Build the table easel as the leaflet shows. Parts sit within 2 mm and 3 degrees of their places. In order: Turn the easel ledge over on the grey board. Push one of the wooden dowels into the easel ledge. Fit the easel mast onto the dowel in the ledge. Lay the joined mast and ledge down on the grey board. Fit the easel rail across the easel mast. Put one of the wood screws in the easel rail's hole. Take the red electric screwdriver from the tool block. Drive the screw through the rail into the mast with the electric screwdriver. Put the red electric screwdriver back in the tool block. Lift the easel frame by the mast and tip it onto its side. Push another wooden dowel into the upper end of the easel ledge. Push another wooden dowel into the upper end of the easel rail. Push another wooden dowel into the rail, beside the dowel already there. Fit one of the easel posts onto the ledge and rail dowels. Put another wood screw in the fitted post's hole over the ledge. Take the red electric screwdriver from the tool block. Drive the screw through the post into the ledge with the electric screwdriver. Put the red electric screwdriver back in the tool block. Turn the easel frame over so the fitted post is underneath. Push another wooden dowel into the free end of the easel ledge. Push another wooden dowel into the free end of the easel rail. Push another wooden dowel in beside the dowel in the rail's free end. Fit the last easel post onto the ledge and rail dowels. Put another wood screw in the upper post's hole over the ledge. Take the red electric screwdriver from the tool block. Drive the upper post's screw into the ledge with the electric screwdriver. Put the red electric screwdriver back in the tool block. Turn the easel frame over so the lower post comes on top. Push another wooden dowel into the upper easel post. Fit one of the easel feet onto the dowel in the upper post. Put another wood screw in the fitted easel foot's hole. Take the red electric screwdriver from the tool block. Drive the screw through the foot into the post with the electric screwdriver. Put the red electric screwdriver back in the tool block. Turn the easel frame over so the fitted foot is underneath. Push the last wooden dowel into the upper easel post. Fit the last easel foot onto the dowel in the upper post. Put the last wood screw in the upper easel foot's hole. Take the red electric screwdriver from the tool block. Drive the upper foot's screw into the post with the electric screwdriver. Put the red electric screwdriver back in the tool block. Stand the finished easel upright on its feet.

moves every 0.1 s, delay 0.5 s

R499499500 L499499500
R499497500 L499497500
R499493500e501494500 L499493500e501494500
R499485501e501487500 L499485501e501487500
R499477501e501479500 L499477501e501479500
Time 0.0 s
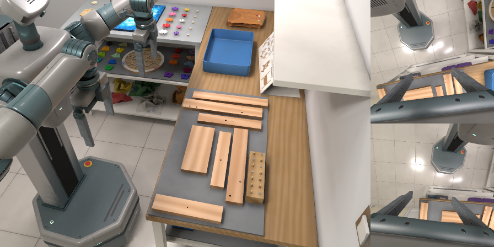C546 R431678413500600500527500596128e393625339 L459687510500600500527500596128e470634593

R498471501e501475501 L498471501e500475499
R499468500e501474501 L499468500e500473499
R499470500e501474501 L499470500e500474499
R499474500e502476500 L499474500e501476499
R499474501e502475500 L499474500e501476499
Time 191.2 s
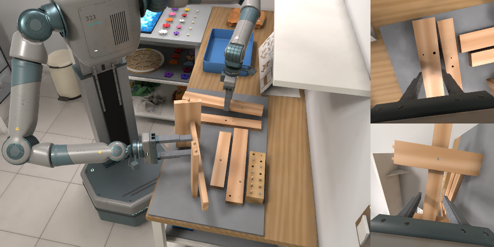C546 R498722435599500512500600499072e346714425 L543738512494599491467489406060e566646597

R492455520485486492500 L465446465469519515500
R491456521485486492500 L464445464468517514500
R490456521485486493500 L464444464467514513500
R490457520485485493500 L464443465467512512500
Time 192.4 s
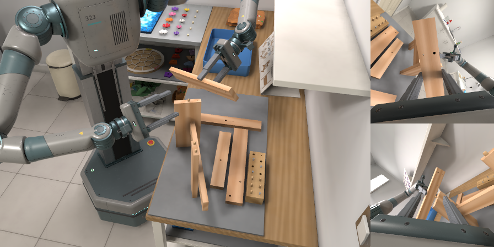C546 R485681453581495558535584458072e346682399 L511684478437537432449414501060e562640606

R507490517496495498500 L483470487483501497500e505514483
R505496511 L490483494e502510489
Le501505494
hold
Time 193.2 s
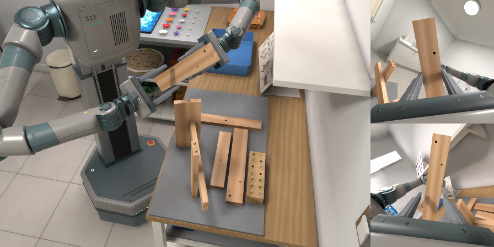C546 R484666465567500574552571452072e357668392 L496658465433501426447429547060e566648596

hold
hold
R500499502500500500506
R502499504
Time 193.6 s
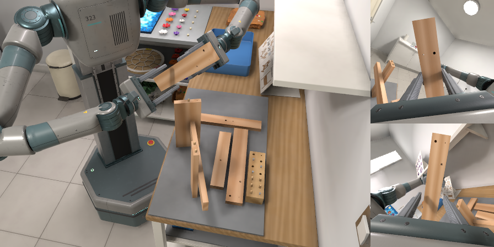C546 R484666465567500574552571452072e357669392 L496658465433501426447429547060e566648596

R503499506
R504499507
R508499511500500499500 L499498501499500501500
R512500515
R515500518
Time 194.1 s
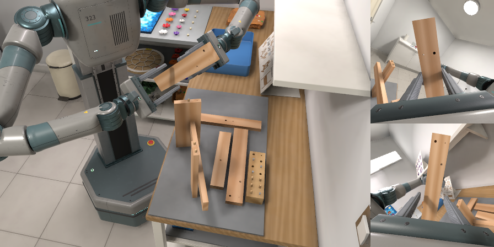C546 R485666465567500574552571453078e358669392 L496658465433501426447429547060e566648596

R515500518
R510499513
hold
hold
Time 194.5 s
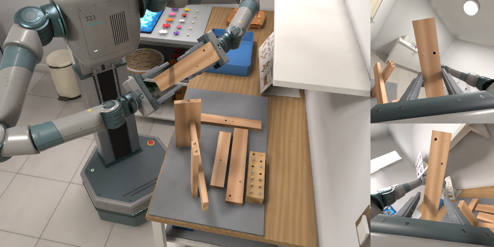C546 R488666468567500574552571453078e362669392 L496658465433500426448429548060e566649596

hold
hold
hold
R499499501500500500460
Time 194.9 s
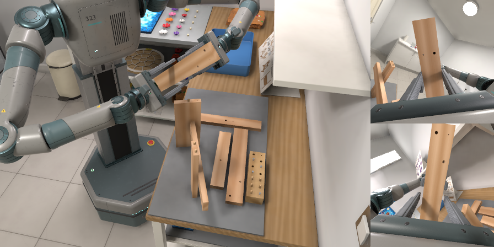C546 R492666473567500574552571453078e368669392 L496658465433500426448429548060e566649596

R499499501500500500460
R498499500500500500460
R498499500500500500490
R498499500500500499490
R498499500500500499490
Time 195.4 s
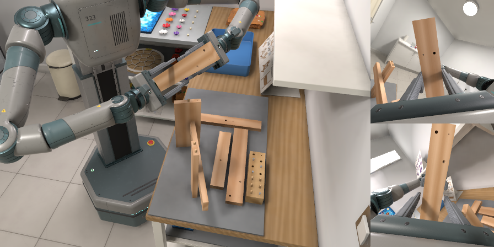C546 R492666473567500574552571453078e368669392 L496658465433500426448429548060e566649596

hold
hold
hold
hold
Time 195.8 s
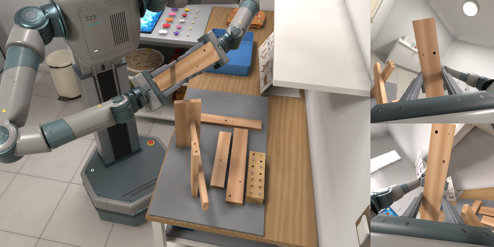C546 R492666473567500574552571453060e368669392 L496658465433500426448429548060e566649596

hold
L498499501501500500520
L499499501
R499499501500500500500
R498498500 L501500504500500500500
R495498497e495497499 L510499513499500500500
R490498492498499499500 L521500524500500500500
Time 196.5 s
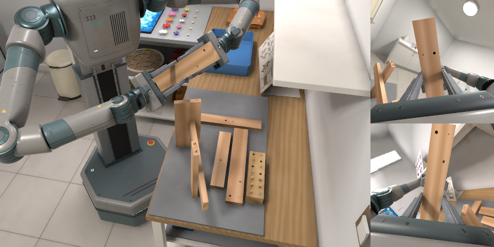C546 R492666473567499574553571453060e367670392 L496658465433500426448429548062e566649596

R486501487489494498500 L530504530506500498500
R486504484479488497500 L533512530513501496500
R490507484472484497500 L532521520519502493500
R496509485469482498500 L529530510521503492500
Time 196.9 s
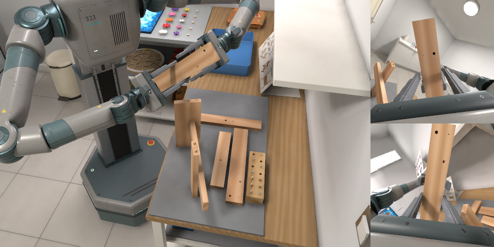C546 R492666473567500574552571453060e367669392 L496658466433500426448429547080e565648598

R500509486468481498500 L526537499521504491500
R502509486467481498500 L525541492521505490500
R501508486467480499500 L524545485521505489500
R501508485468480499500e540448501 L524547481520506488500
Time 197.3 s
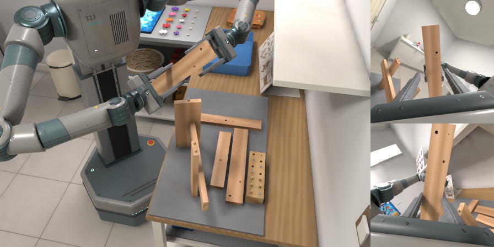C546 R488667468561509579558562447060e367660390 L507660476432508427446427542080e561638608

R501507483469480500500 L525548476519506487500
R501507482469480500500 L526548473518507486500
R501507481469479500500 L528548469517507485500e514514432
R501506480469478500500 L530546466516508484500e511512429
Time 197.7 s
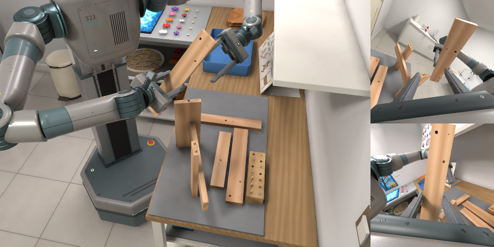C546 R489671463543539581573538443060e379642387 L516673475431532435440424526080e564642602

R501505478469478500500 L531544464515508483500e507510427
R502503477470478500500 L532542462514508482500e503508424
R503503475470478500500 L533540461513508481500
R504503473471477501500 L534537461511508480500
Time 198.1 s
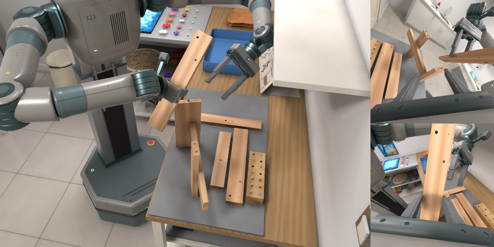C546 R490674457524569569586518452060e392625390 L526690467433555451431429514080e570649582

R505502471472477501500 L535534461510508479500
R506501470474478501500e526475520 L535532461509508479500
R507501471478482500500e520481516 L535528462509507479500
R506500473483486500500e514487512 L533525463508507478500
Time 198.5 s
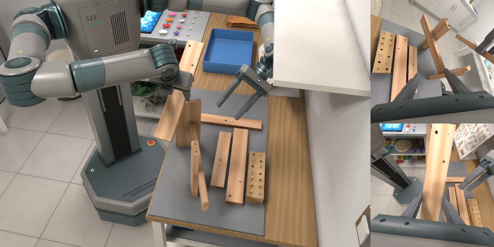C546 R491677450509590543596503474060e405611396 L538706454441575469420441510080e572652557

R504500481490491500500 L531523466507506477500
L529521469506506477500
L526518474504506477500
L521517480503505479500
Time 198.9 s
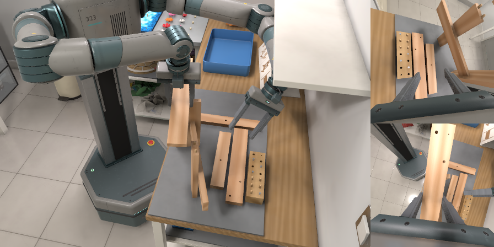C546 R493678439500599512600500500060e414602403 L551718441458589485410459511080e568651533

L513518488502504484500
L506520494501502490500
L502515499500501495500
L499508500
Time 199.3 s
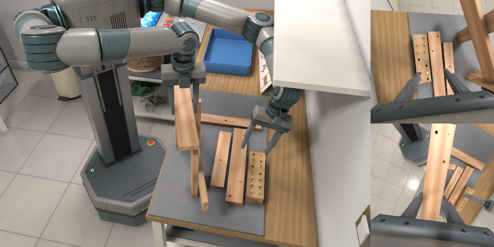C546 R495679433499600500599501511060e416600405 L562727429481598496403482515080e562649515

hold
hold
hold
hold
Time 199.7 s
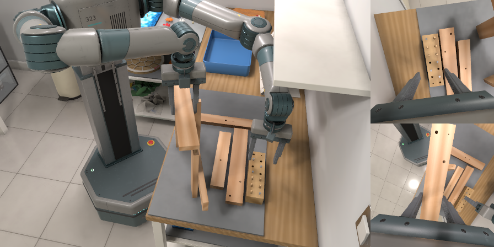C546 R495679433499600500599501511060e416600405 L567733425498600500402498519080e559651509

hold
hold
hold
R498497501
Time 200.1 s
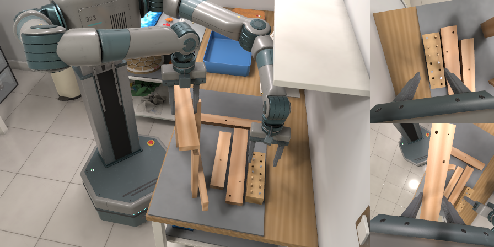C546 R495679433499600500599501511060e416600405 L567735425499600499402499519080e559651509

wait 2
R508504502500500499500
R519510503
R526515504
R527517505
R519517504
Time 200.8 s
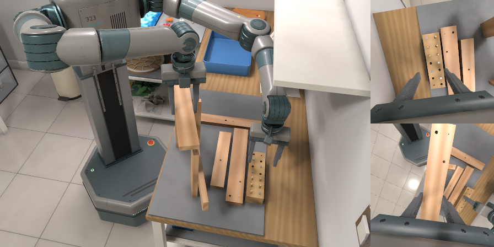C546 R495679433499600500599501511060e416600405 L567735425499600499402499519080e559651509

R510515502
R502513501
R499511500
R498510501
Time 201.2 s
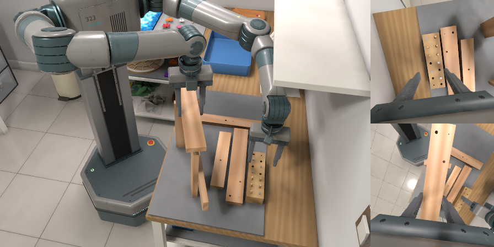C546 R503683434500600500599500511060e423604408 L567735425499600499402499519080e559651509

R499509501
R498507501501500500500
hold
hold
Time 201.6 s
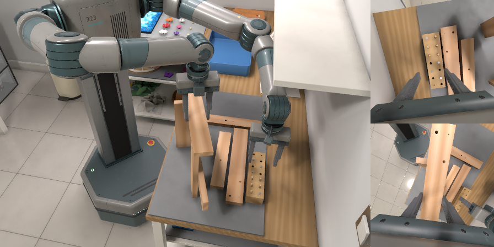C546 R506689435500600500599500511060e426608409 L567735425499600499402499519080e559651509

hold
hold
R498501501
R498499501
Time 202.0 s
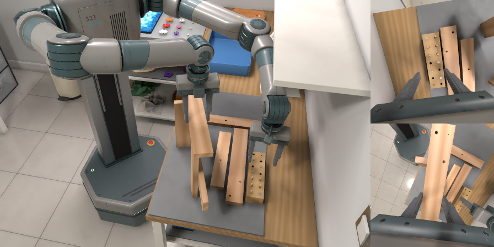C546 R506690435500600500599500511060e426608409 L567735425499600499402499519080e559651509

R498498501
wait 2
R498498501500500499516
R498497501
R498497500
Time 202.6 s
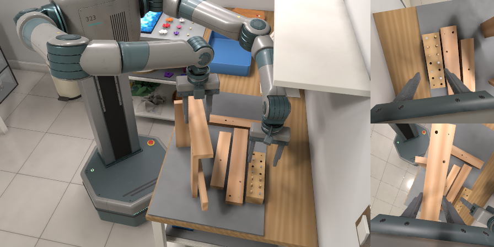C546 R506690435500600501599500511060e426609409 L567735425499600499402499519080e559651509

R498495499
R498487496
R498479490
R496480473
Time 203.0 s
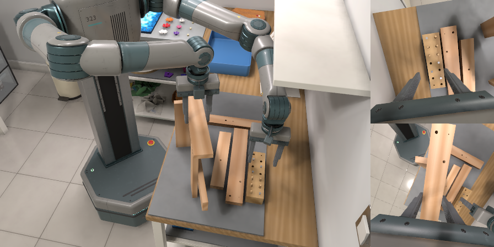C546 R506690435500600501599500511076e426608408 L567735425499600499402499519080e559651509

R495487457e489499493
R493495448
R494498449
R495499458500500500500
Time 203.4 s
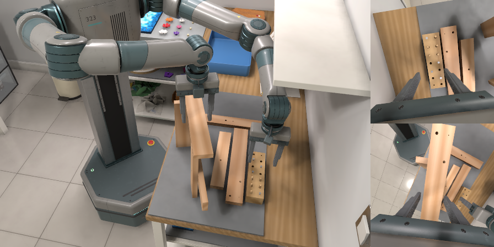C546 R506688434501600501599499511076e425607408 L567735425499600499402499519080e559651509

R496499467
R497499480
hold
R498499498
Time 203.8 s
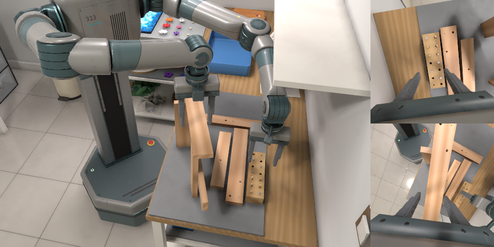C546 R505684420501600501599499511076e420607405 L567735425499600499402499519080e559651509

hold
hold
R498499501500500500460
R498499501500500500460
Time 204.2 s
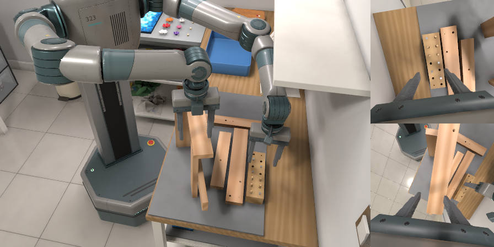C546 R504684409500600501599500511076e419608404 L567735425499600499402499519080e559651509

R498499501500500500460
hold
hold
R499499500500500500460
R499499500500500500463
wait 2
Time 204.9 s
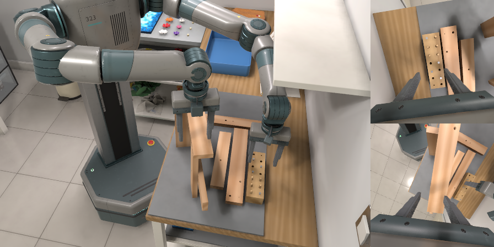C546 R504684409500600501599500511067e419608404 L567735425499600499402499519080e559651509

hold
R498501501
R498504501
R498507501
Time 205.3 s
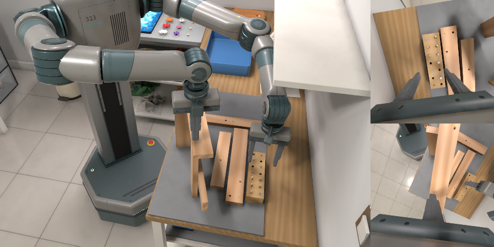C546 R504684409500600501599500511000e419608404 L567735425499600499402499519080e559651509

R498508500
R498507500
R498507500
R498507501
R498510501
R498512501
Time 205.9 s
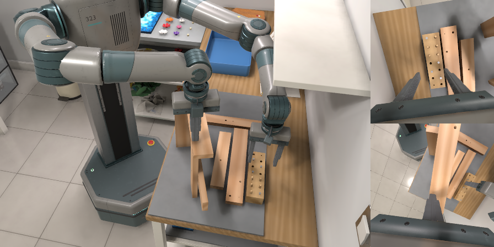C546 R504685409500600501599500511000e419610404 L567735425499600499402499519080e559651509

R498514501
R498516501
R498518501
R498519501
